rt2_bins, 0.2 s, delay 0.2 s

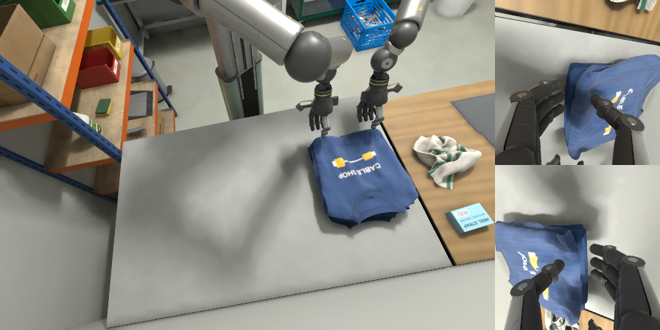R 405 -3 919, 34 -20 -92, -79 47 -39, 40, tips 0 -30 145, 23 28 147, 0 28 147, -23 28 147. L 512 161 922, 34 -21 -92, 78 -48 40, 40, tips 0 29 145, 23 -28 147, 0 -28 147, -23 -28 147. Base. Camera 653 -501 1709, -38 21 -90, 65 75 -10

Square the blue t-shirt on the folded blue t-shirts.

0 126 127 142 131 134 128 174 128 128 128 128 128 128 128 128 128 128 128 128 127 129 142 132 133 128 174 128 128 128 128 128 128 128 128 128 128 128 128 128 128 128
